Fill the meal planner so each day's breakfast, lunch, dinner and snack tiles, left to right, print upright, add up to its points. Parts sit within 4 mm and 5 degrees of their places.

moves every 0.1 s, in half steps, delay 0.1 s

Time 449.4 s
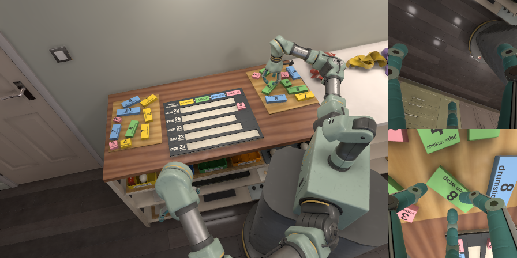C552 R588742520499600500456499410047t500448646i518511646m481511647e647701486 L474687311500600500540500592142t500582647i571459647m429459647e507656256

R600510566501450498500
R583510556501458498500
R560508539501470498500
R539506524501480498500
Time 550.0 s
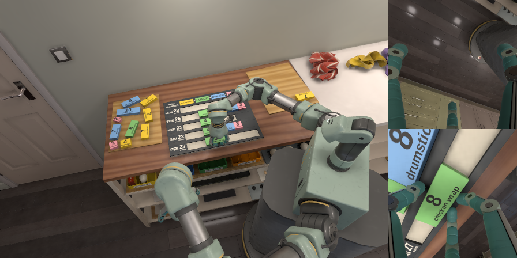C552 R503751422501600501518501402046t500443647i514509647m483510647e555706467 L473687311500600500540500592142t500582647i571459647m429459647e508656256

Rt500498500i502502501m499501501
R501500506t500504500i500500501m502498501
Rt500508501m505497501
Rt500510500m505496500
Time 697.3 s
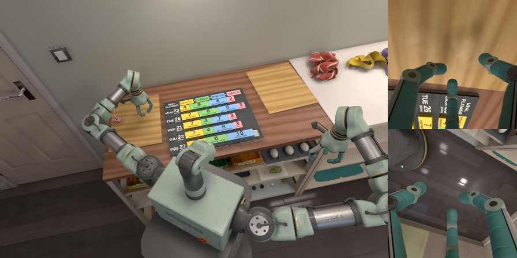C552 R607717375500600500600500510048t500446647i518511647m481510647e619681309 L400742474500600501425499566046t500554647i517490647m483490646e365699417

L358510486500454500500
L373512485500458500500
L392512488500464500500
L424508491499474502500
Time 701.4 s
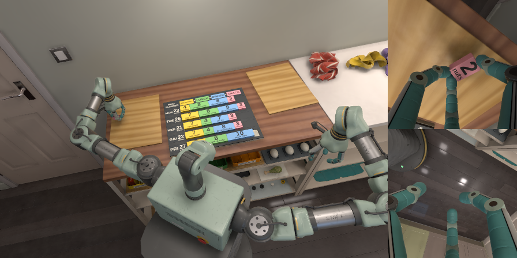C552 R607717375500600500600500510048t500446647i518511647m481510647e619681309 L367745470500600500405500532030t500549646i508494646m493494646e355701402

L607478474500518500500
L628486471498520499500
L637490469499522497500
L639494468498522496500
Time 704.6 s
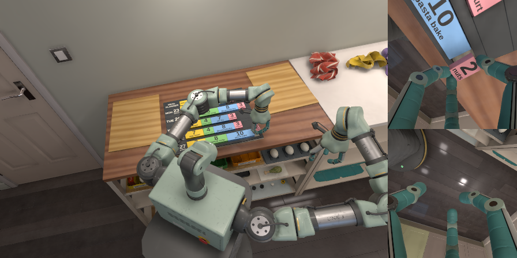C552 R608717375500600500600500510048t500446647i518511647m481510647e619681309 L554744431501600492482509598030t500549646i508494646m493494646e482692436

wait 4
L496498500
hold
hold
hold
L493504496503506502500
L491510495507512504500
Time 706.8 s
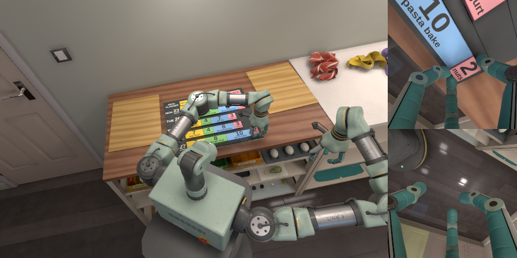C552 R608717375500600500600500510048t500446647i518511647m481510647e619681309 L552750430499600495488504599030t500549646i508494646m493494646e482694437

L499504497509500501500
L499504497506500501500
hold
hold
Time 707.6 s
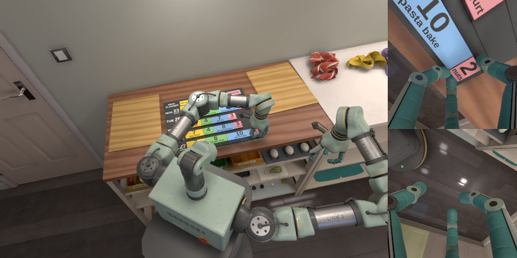C552 R608717375500600500600500510048t500446647i518511647m481510647e619681309 L552751430498600501488499599030t500549646i508493646m493494646e482694436

Lt500510500i507496500m493496500
Lt500515499
Lt500519498i507496499m493496499
Lt500506500i507496499m492496500
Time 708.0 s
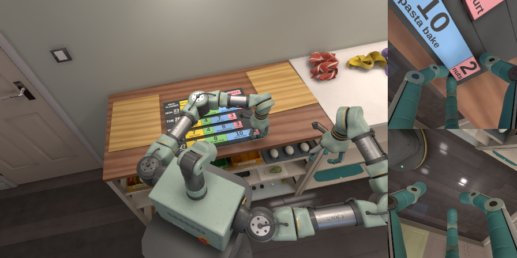C552 R608717375500600500600500510048t500446647i518511647m481510647e619681309 L552751430498600501488499599044t500559646i512491646m488491646e482694436

Lt500495500i506498500
Lt500490501i504499501m496499501
Lt500492501i502501502
Li500501501m500501501
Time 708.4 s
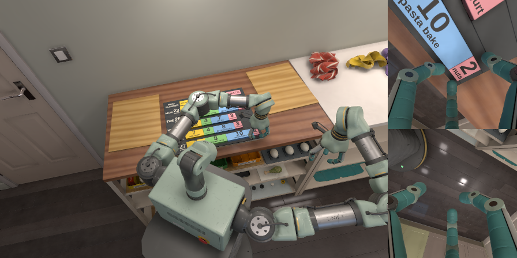C552 R608717375500600500600500510048t500446647i518511647m481510647e619681309 L552751430498600501488499599051t500557646i518488646m482488646e482694436

hold
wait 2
L498488499
L497478498
L497468498
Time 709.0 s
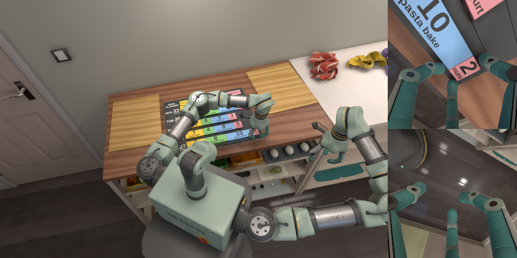C552 R608717375500600500600500510048t500446647i518511647m481510647e619681309 L552751430498600501488499599049t500554647i518489647m482489647e483694436

L495462497
L486460501
L471458501
L442462502e455488524
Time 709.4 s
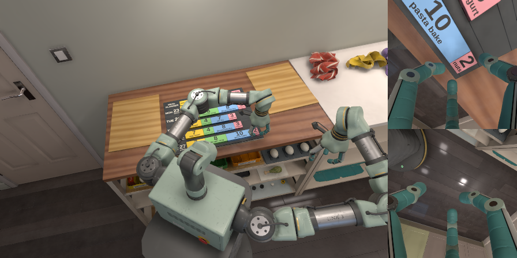C552 R608717375500600500600500510048t500446647i518511647m481510647e619681309 L551744430498600501488499599049t500554647i518489647m482489647e482690436

L414462503
L385466507
L366466507
L357468508
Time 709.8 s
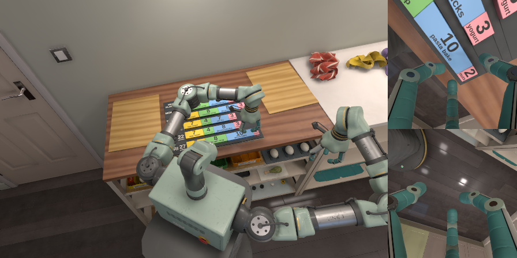C552 R608717375500600500600500510048t500446647i518511647m481510647e619681309 L537737431499600501488499599049t500554647i518489647m482489647e469687442

L355468507
L355468507
L355468507
L353472506498500499500
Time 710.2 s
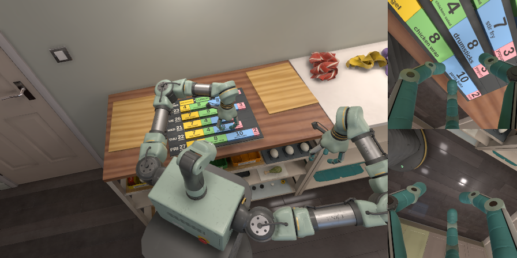C552 R608717375500600500600500510048t500446647i518511647m481510647e619681309 L511732433499600501488499599049t500554647i518489647m482489647e443684448

L353472506
L353474506
L355474507
L357476508
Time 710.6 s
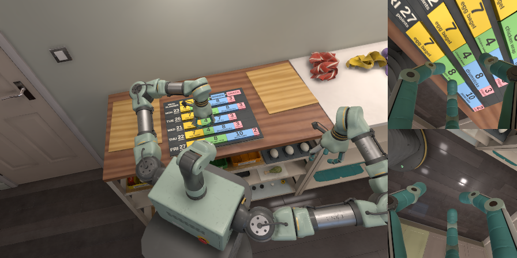C552 R608717375500600500600500510048t500446647i518511647m481510647e619681309 L483727434500600501488499599049t500554647i518489647m482489647e415682445

L357478508
L357480508
L355482507
L356484505
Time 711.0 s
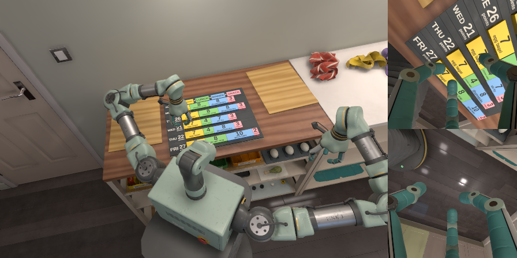C552 R607717375500600500600500510048t500446647i518511647m481510647e619681309 L459723436500600501488499599049t500554647i518489647m482489647e388683435

L360486506
L375488505
L394490505499500502500
L425494503
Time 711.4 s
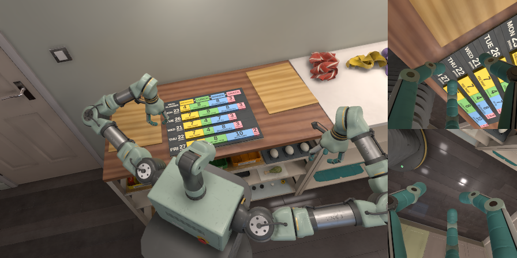C552 R607717375500600500600500510048t500446647i518511647m481510647e619681309 L432721437500600501488499599049t500554647i518489647m482489647e367689418

L453494504
L478496501500500500500
L491496499500500500500
hold
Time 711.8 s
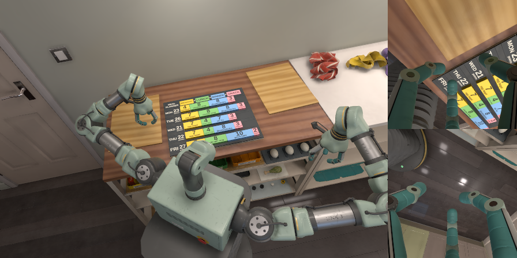C552 R607717375500600500600500510048t500446647i518511647m481510647e619681309 L419720438500600500488500599049t500554647i518489647m482489647e362693412

hold
hold
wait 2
L502496497
hold
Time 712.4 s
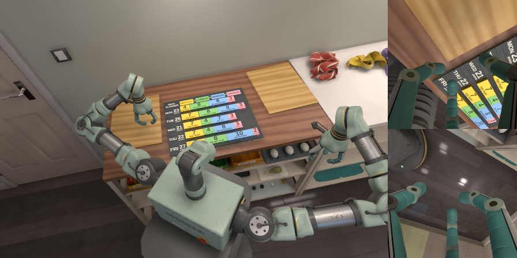C552 R607717375500600500600500510048t500446647i518511647m481510647e619681309 L418720438500600500488500599049t500554647i518489647m482489647e362693412

L502498497
hold
hold
hold
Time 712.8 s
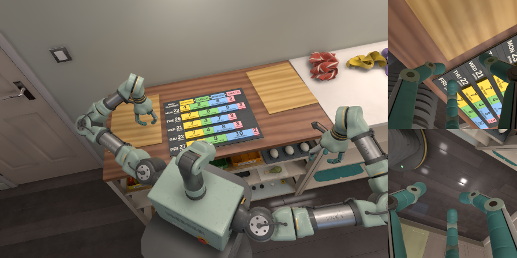C552 R607717375500600500600500510048t500446647i518511647m481510647e619681309 L419720438500600500488500599049t500554647i518489647m482489647e362693412

hold
hold
hold
hold
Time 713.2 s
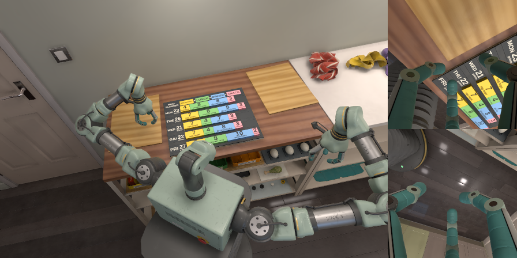C552 R607717375500600500600500510048t500446647i518511647m481510647e619681309 L419720438500600500488500599049t500554647i518489647m482489647e362693412

hold
hold
hold
hold
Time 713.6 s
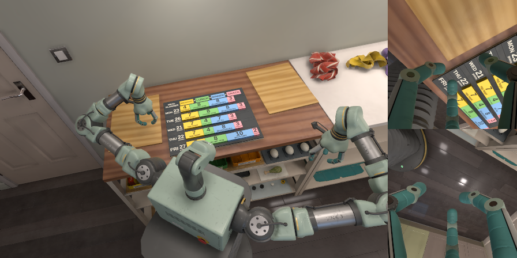C552 R607717375500600500600500510048t500446647i518511647m481510647e619681309 L419720438500600500488500599049t500554647i518489647m482489647e362693412

done
